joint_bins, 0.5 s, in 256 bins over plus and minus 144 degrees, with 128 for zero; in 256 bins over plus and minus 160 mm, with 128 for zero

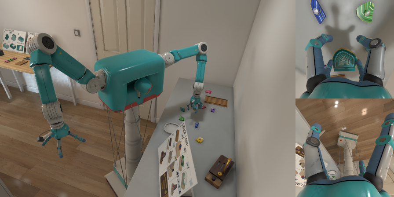R joints 9 147 -51 130 -45 38 18, 198 -525 330, 0 2 -100, -86 50 1, 126, tips 0 -73 123, 96 0 109, 0 72 123, -95 0 110. L joints 41 99 -98 124 -120 37 -68, 203 482 92, 0 -1 -100, -46 -89 1, 88, tips 0 45 123, 46 0 124, 0 -56 122, -56 0 123. Torso joints 648. Base. Camera 949 -604 1058, -64 51 -57, 61 79 2

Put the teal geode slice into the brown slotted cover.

129 129 127 129 128 128 128 255 128 128 128 128 128 128 128 128 128 128 128 128 127 129 128 128 127 127 128 148 128 128 128 128 128 128 128 128 128 128 128 128 128 171 129 120
